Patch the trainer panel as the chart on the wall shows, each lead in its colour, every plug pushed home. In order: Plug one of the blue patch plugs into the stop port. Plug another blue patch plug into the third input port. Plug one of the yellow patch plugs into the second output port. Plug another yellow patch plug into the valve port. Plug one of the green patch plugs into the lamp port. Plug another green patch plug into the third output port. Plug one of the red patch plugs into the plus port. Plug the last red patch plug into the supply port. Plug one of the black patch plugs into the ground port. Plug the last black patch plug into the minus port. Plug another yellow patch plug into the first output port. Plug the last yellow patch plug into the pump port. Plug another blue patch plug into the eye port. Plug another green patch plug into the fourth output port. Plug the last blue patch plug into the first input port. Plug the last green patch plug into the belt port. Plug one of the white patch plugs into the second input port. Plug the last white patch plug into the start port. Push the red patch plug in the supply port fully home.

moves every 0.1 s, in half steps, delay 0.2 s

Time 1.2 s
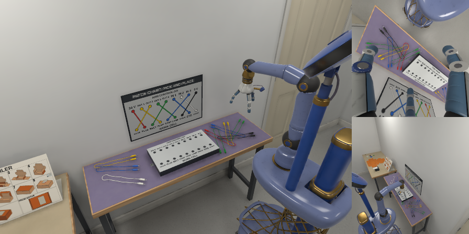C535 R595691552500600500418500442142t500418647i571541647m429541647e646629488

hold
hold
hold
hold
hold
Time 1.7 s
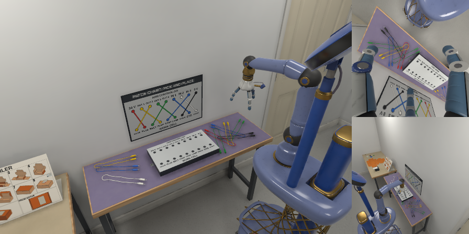C535 R595688552500600500418500442142t500418647i571541647m429541647e646622489

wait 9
B500501500
B501504500
B503509500
B505515500
B506520500
B507525500
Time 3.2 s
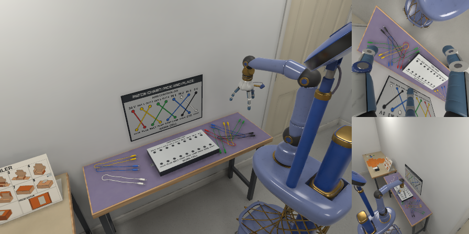C535 R593687551500600500418500442142t500418647i571541647m429541647e644622488

B509530500
B511535500
B512540500
B513545500
B514549500
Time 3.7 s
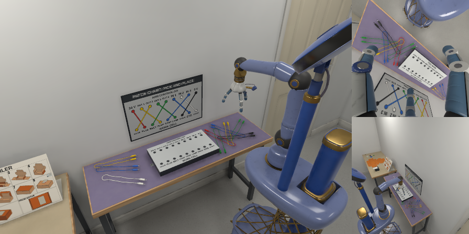C535 R581687547500600500418500442142t500418647i571541647m429541647e630622483

B515552499
B516555499
B518558500
B518560500
B519563500
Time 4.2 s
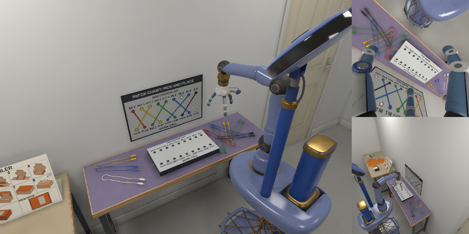C535 R557687539500600500418500443142t500418647i571541647m429541647e604622475

B519565500
B520566500
B520568500
B520568500
B520567499
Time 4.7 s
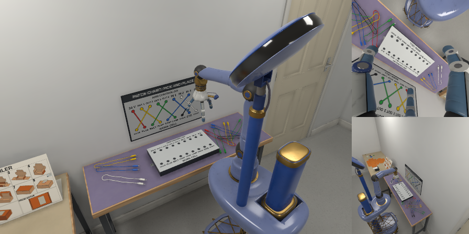C535 R524687528500600500418500443142t500418647i571541647m429541647e571622464

B520568499
B520567500
B519565500
B519563500
B518561500
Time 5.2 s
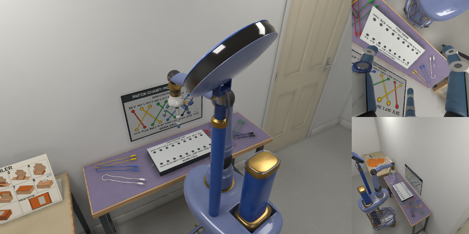C535 R485687516500600500418500443142t500418647i571541647m429541647e536622452

B518559500
B517556500
B516553500
B514549500
B513545499
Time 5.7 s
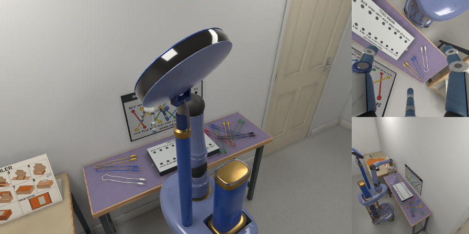C535 R454687505500600500418500443142t500418647i571541647m429541647e505622442

B512541499
B511537500
B509532500
B508526500
B506521500
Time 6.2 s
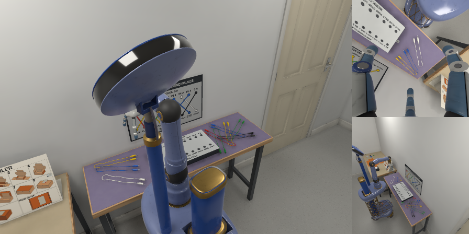C535 R431687498500600500418500443142t500418647i571541647m429541647e482622434

B505516500
B503511500
B502505500
hold
hold
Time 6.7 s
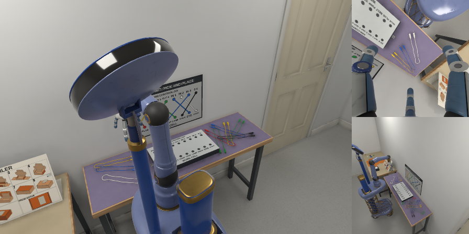C535 R421687494500600500418500443142t500418647i571541647m429541647e472622431

hold
R489530510501506493500t500501500i499500500m501500500
R477562525501512484500t500507500i494497500m506497500
R463590538499518476500t500512500i490494500m510494500
R454602543502522472500t500511500i490494500m509494500
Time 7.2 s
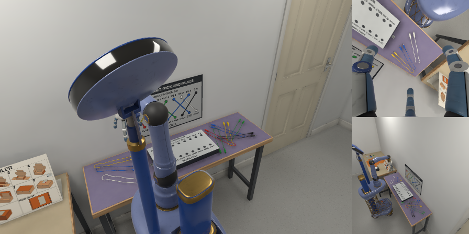C535 R420689495502600500417501444142t500418647i571541647m429541647e470622432

R450608547504526469500t500509499i491495499m509495499
R448610548506526468500t500506500i491495500m509495500
R446610549509526469500t500505500i491494500m510495500
R448608548511524468500t500505500i490494500m510494500
R450608547514524466500t500507500i490494500m510494500
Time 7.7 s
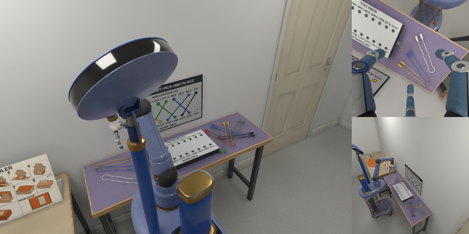C535 R411713505525597498411522460118t500433647i557533647m442533647e449630455

R454610546516524465500t500508500i490495500m510494500
R459614543516524465500t500508500i490494500m510494500
R468618538516522465500t500508500i490494500m510494500
R484622530516518470500t500508500i490494500m510494500
R496620520514514475500t500509500i489494500m511494500
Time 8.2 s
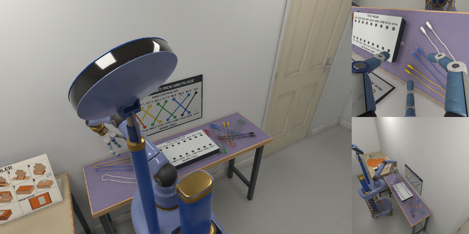C535 R398744518556583498418555486086t500444647i542524647m458524647e420658473

R507604510511508486500t500510500i489494500m511494500
R510584506507504492500t500512500i489494500m511494500
R510558502t500512500i489494500m511494500
R507540501t500512500i495497500m505497500
R504520500t500512500i495497500m505497500
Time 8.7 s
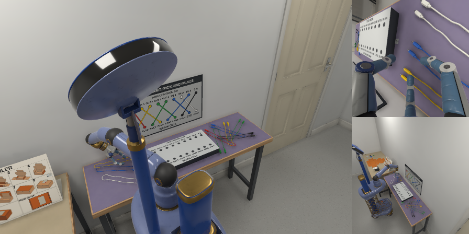C535 R397772523571570498430571501053t500458647i527515647m473515647e408688479

Rt500512500
Rt500504499i493496498m507496498
Rt500512495i482490491m518490491
Rt500502499i499499499m501499499
Rt500508498i494496497m506496497
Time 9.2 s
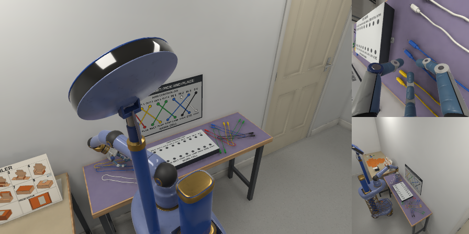C535 R398777523571570498430571502028t500476647i518511647m482511647e407691480

Rt500498502i510505504m490505504
Rt500498502i507504503m493504503
R504500500
R530506501
R552512501
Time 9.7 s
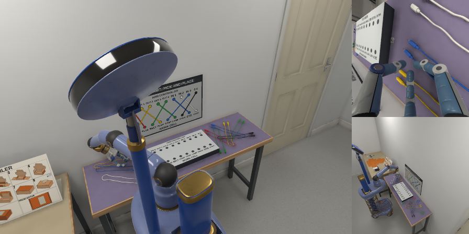C535 R398777523571571498429571502017t500481645i513507644m487507644e407691480

R558522500501500502500
R549530500
R531532500
R516528501
R506516499
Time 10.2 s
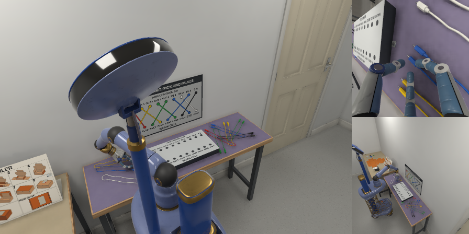C535 R409782523570571499429570502026t500478647i518510646m482510646e410685481

hold
R502502499
Ri501502501
Rm500502501
Ri501503501
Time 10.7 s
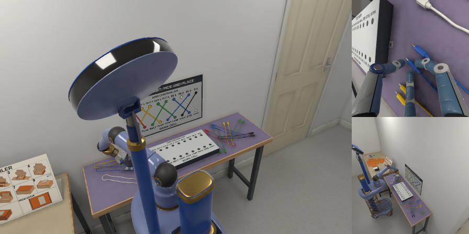C535 R411785523570571499429570502025t500478647i518509646m482509646e410687482

Rm499503501
hold
Rt500503500i499501501m502501501
R502504499t500505500i497499501m504499501
Rt500505500m504499500
R502506499t500505500i496499500m505499500
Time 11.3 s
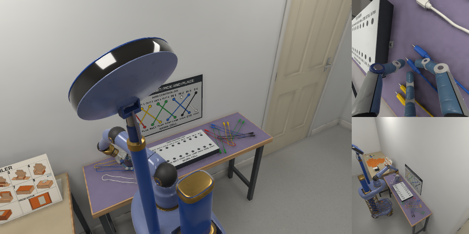C535 R411785523570571499429570502025t500479647i518509646m482509646e410687482

R502506499t500505500i495499500m505499500
Rt500504500m505499500
Rt500501500i498502500m502501500
R501494502t500503498i495500497m505499497
R503484501t500504497i493499496m507498496
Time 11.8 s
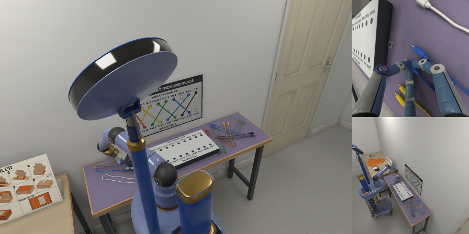C535 R411786523570571499429570502011t500487647i513505646m487505646e410687482

R500470500t500505497i492497496m508497496
R499460498
R500444500t500502500
R500436500
R500454500m508498497
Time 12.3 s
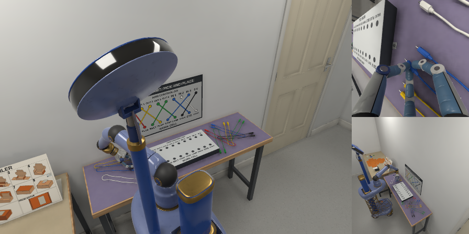C535 R411781523570571499429570502007t500491644i512505645m488504645e411683481

Ri492498497
hold
hold
R473484500492498524500
R448470499485496550500i492499497
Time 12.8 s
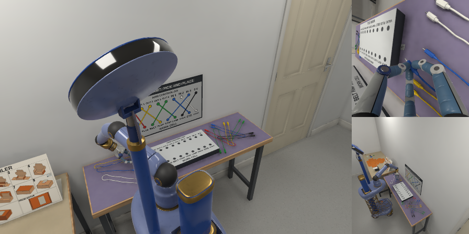C535 R411772523570571499429570502007t500492645i512505645m488504646e413677480

R442466500482496563500
R445474501482494567500
R446480500481492570500
R451482500483492573500
R453484501485492572500m508499496
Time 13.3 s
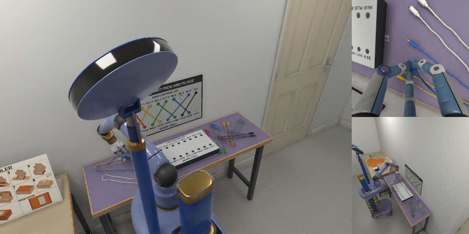C535 R399767523538592491407537492006t500492644i512505646m488504646e424663483

R456486502487492572500
R458488501487492572500
R461488502489494572500
R462486501490494574500m508499497
R462484501492494573500
